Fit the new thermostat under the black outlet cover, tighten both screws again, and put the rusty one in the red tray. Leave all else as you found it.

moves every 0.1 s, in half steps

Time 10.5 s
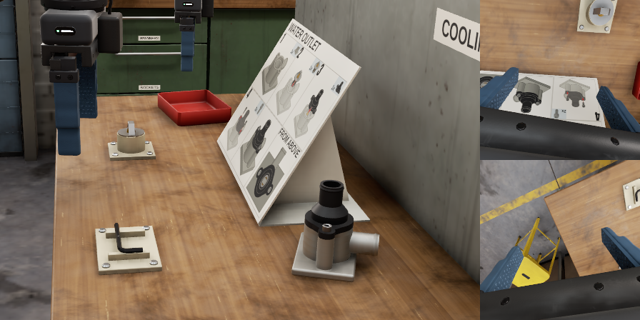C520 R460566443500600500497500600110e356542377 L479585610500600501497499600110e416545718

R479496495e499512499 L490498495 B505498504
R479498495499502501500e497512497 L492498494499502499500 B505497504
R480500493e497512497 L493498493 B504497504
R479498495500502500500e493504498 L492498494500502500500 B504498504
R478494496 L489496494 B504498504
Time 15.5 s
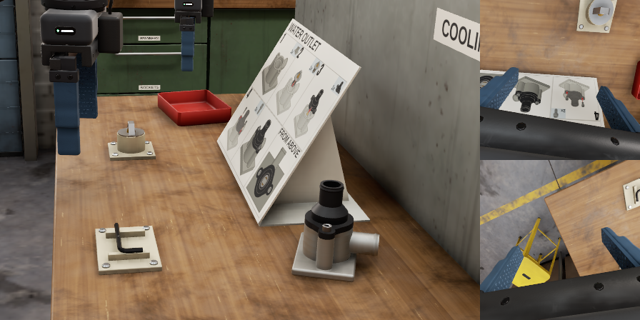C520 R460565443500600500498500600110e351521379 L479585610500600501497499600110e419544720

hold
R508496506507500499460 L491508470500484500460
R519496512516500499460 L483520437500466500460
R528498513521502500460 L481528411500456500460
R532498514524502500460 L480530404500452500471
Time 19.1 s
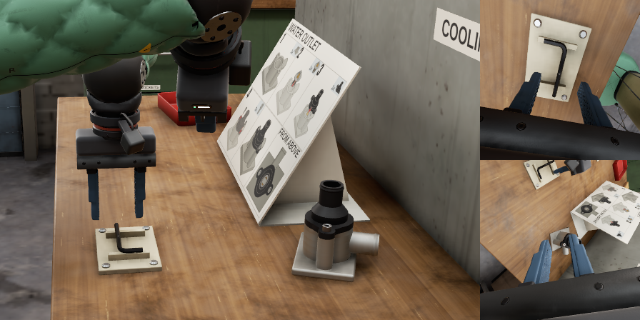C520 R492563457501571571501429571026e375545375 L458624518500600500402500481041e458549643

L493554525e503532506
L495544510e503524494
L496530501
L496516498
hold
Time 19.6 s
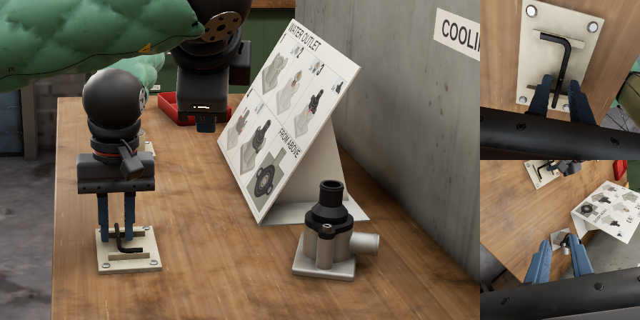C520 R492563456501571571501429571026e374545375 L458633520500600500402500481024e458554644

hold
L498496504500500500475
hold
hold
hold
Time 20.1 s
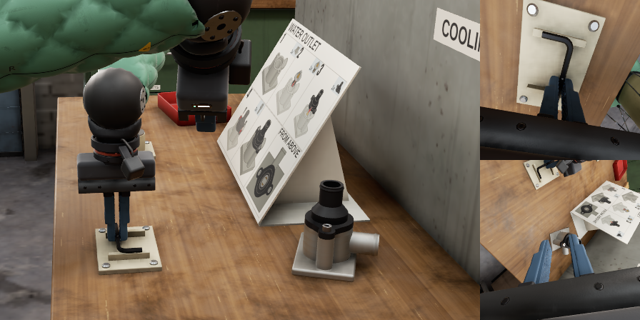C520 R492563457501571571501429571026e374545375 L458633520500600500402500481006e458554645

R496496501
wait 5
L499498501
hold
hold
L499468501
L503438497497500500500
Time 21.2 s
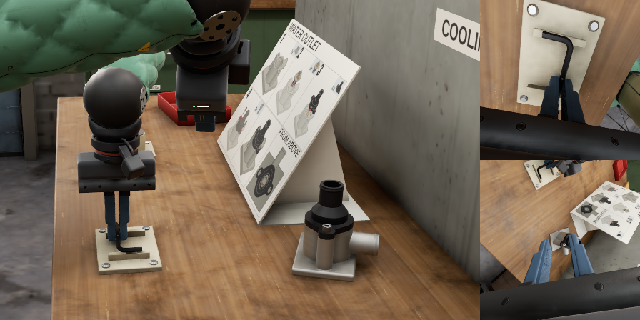C520 R492563457501571571501429571026e374545375 L458631520500600500402500481006e458553645

L519422482486504499500
L538426465473506500500
L554438456465508500500
R500500506 L563452450458510498500
R499516523 L563460448456512497500
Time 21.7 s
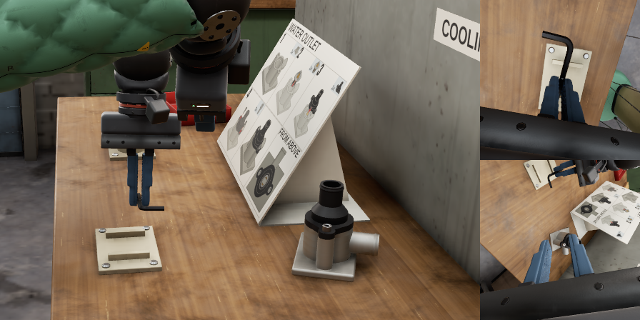C520 R492563457501571571501429571026e375545375 L469614511500597477401496487006e458555650

R497536541 L562460446456512497500
R496552555 L563458445456510494500
R497558562 L563460448456508494500
R499556561 L560460450459508494500
R499548555 L554462456462508494500
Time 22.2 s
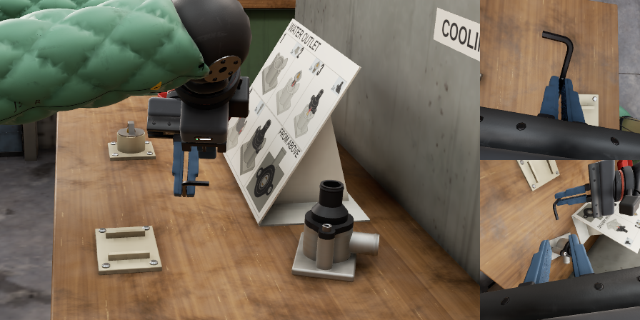C520 R493576470501571571501429571026e379548375 L486604497499582443400497498006e457572651

R498536542 L544468462468506494500
R497524530 L530476473475504496500
R495510515 L513486485486502497500
L502492496
hold
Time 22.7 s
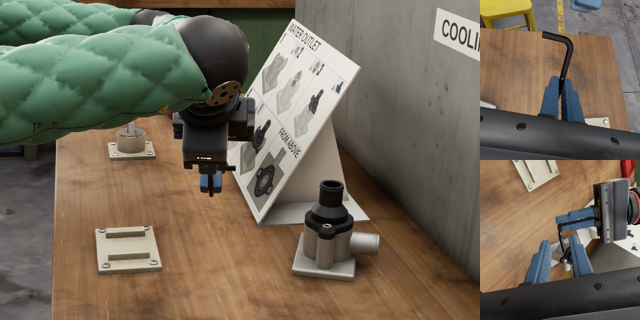C520 R493583477501571571501429571026e382550375 L493600491499571429400500502006e457580649

R499496501
hold
hold
hold
R497496503
hold
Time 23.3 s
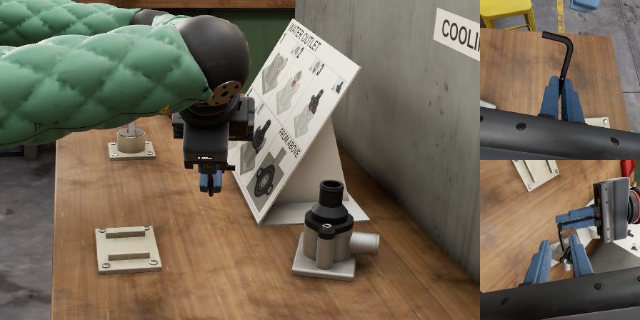C520 R493583477501571571501429571026e382550375 L493600491499571429400500502006e457580650

hold
hold
R499518523499502501500
R498540542497502500500
R498550554497500500500
R498542548497500500500
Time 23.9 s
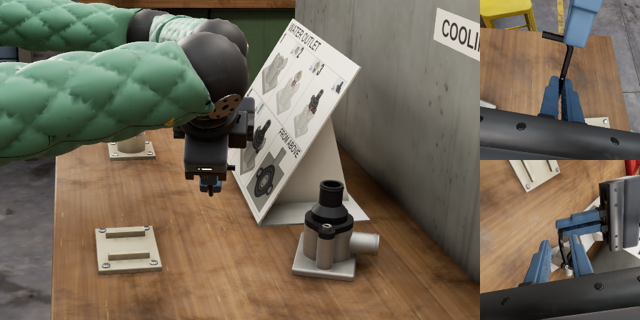C520 R493590484501572570501430572026e386554376 L493600491499571429400500502006e457580650

R497534538497500500500
R495520524497500500500
R495508513
hold
R499496501
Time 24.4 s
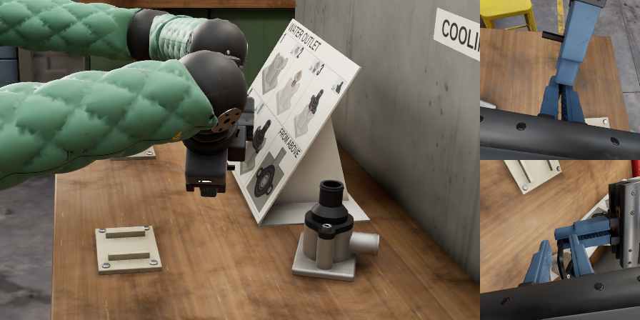C520 R493596489501573568502432573026e390557377 L493600491499571429400500502006e457580650

R499496501500500500474
hold
hold
hold
hold
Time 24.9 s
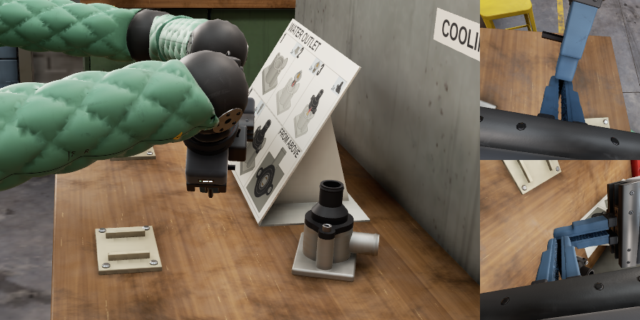C520 R493596489501573569502431573006e390557377 L493600491499571429400500502006e457580649

hold
hold
hold
L497496503500500500516
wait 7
L497470532503496503500
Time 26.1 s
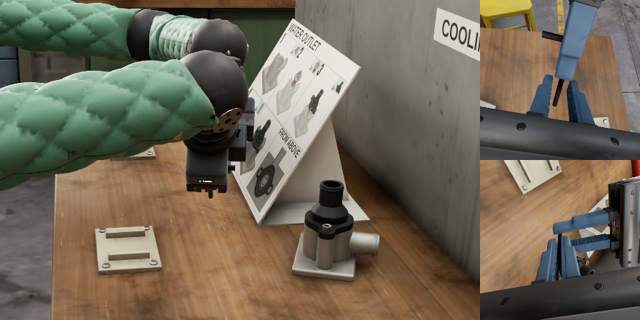C520 R493596489501573568502432573006e390557377 L493600491499571429400500502022e457580650

L493446566508490509500
L486448594523470525500
R500494506497502500500 L477470602536450540500
R520486517490510507500 L474484602546436545500
R542478532481518515500 L473490598548430543534e491390519
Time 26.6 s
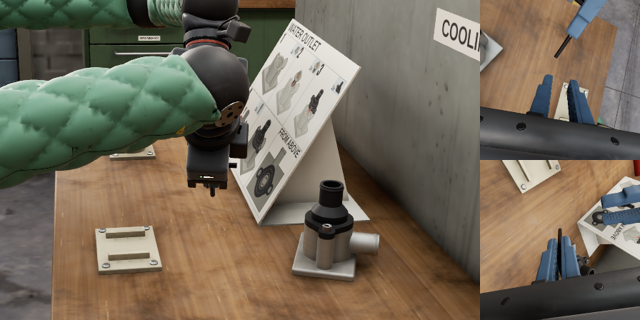C520 R495595491502575566505434575006e394560378 L489591513500585447408480467022e455561663

R557474545474526521500 L476494592546428536500
R564472552469530523500 L476492595545426529500
R568472557467532520500 L475490594544426522500
R571472563465536518500e654560598 L472486596546424518500
R571476563464538517500e645538606 L475488582539434510500
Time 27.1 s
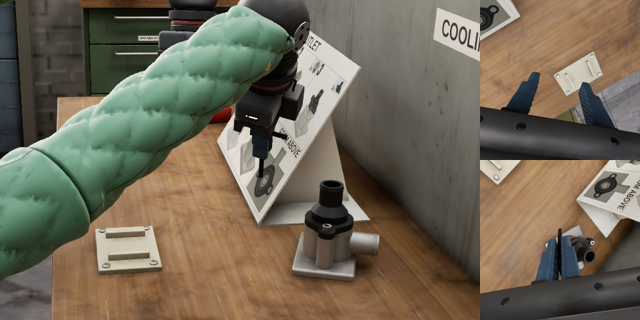C520 R512589503500590544538459583006e429582395 L484589537500599485455486412056e450535668

R571480563464538514500e632520607 L482490563531450504500
R573488566463540512500e626510615 L486492538521468502500
R574496563463542510500e614502616
R570500558467538506500e592476598
R563502554470534503500e574450581
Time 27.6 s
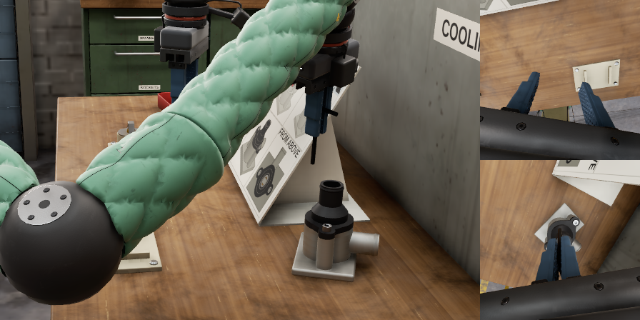C520 R532588519500599514569490572006e458582422 L481588546500600500479500402056e447526667

R546498542476528500500e554448562 L496496501
R531496531483520499500e538454547
R516498515492512500500e521470526
R506498503e512490516
R499498501499500499500
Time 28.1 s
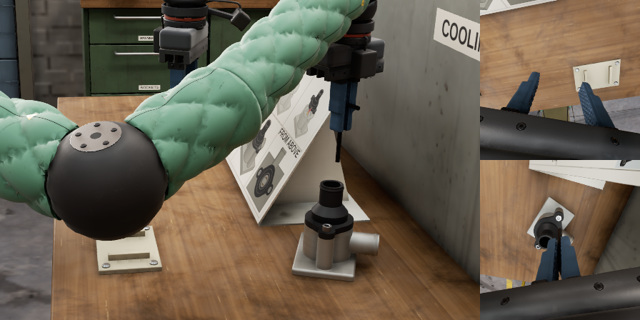C520 R540589525500600500579500561006e466572430 L481589546500600500479500402056e447526667

hold
hold
hold
hold
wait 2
R496496501
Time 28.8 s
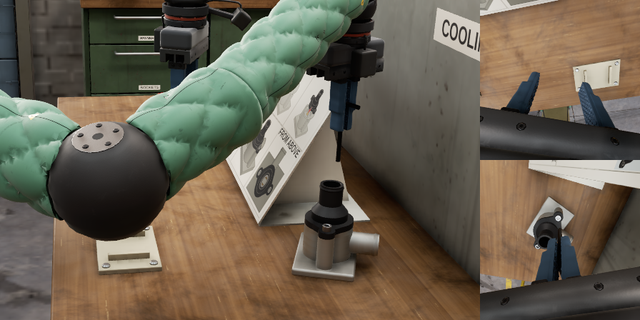C520 R540588526500600500579500561006e466571431 L481588546500600500479500402056e447525667

hold
hold
R496522501500518500500e500496500
R494548503500536500500e493494490
R494554500500538500500
R494544500501532501500
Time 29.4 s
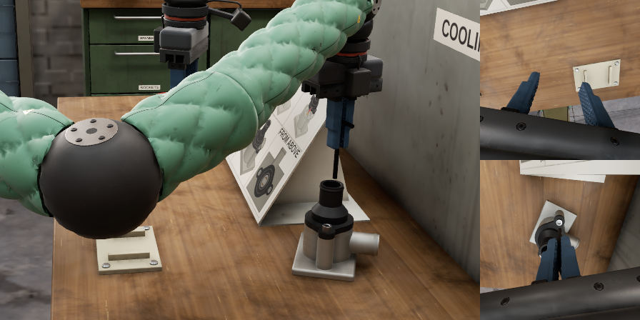C520 R539596526500600500589500545006e465570428 L481589546500600500479500402056e447526667

R496532501501524501500
R494520503500518500500
R494508503
hold
R499496501
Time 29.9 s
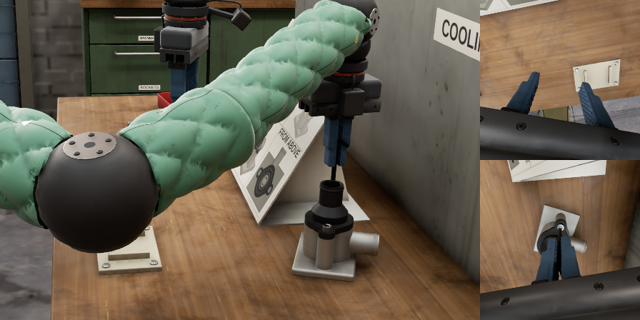C520 R539602526500600500594500533006e464573428 L481588546500600500479500402056e447526667

hold
R499498501
R497502503
R497508503
R499512501
R499512501
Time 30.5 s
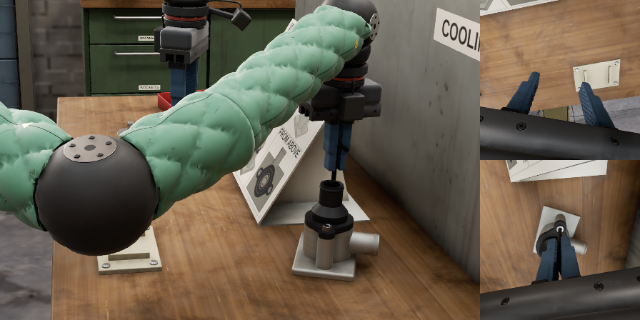C520 R539604526499600500594500533006e464574428 L481588546500600500479500402056e447526667

hold
R496500501499502499500
hold
hold
R499496501500476500500
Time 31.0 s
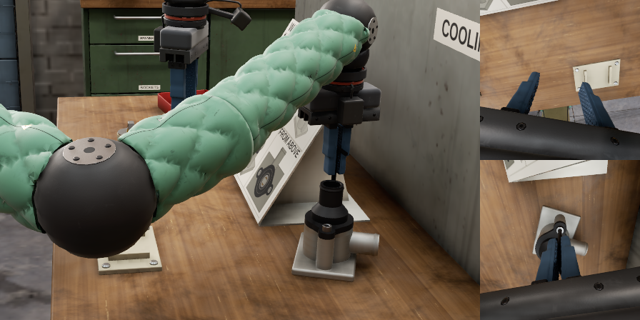C520 R539605526500600500595500532006e464574427 L481588546500600500479500402056e447526667

R499498501500450500500
R499498501500422500500e505502509
R497498500500400500500
R497498500500388500500
R499498501500388500500e505498506
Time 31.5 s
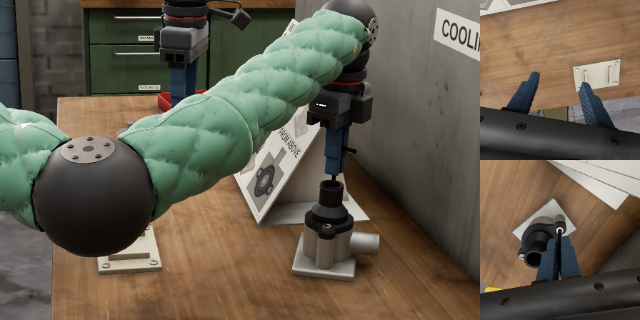C520 R539605526500600501549499587006e463574427 L481588546500600500479500402056e447525667

R499496501500390500500
R499496501499386499500
R499496501499388499500
R497496503499388499500e507502510
R499496501499388499500
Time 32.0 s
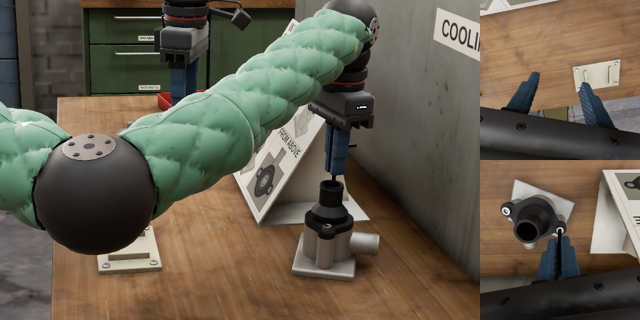C520 R539605526500600500452500588006e464573427 L481588546500600500479500402056e447525667

R499496501500390500500
R497496500500388500500e504498504
R497498503501388499500
R497498503500388497500
R497498503499390499500
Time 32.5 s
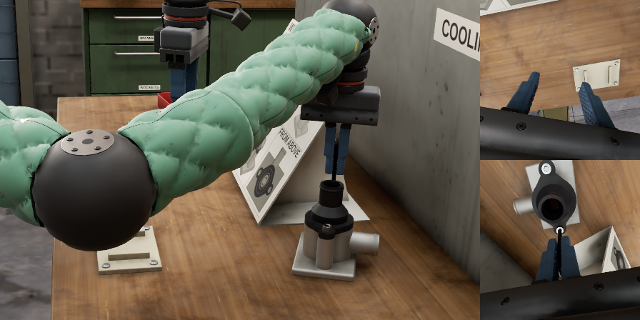C520 R539605526500600500400500506006e464572427 L481588546500600500479500402056e447526667

R499498501500388500500e507502510
R499496501500388500500
R499496501501388499500
R496498501501388499500e504500504
R497496500500386500500
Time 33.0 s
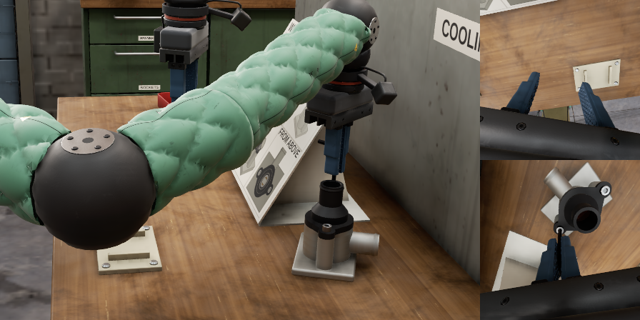C520 R539605526500600500443500418006e463571427 L481588546500600500479500402056e447526667

R497496503499388499500
R497496503499388499500
R497496503501388499500e505504509
R499496501501390499500
R499496501500410500500
